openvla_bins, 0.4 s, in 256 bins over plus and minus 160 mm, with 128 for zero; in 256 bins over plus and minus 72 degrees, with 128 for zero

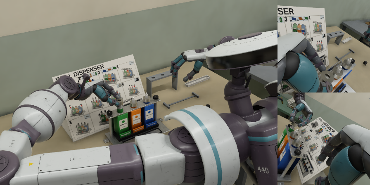R 198 -78 1385, -46 76 46, -89 -38 -26, 37, tips 21 29 153, 34 86 154, 9 86 155. L -96 33 1255, 78 54 33, 1 52 -85, 14, tips 22 -34 153, 23 -82 155, 9 -55 81. Base. Camera 1671, -2 -85 -52

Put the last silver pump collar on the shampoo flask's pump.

128 128 128 128 128 128 78 128 128 128 128 128 128 128 128 128 128 134 132 128 128 128 0 128 128 128 128 128 128 128 128 128 128 128 128
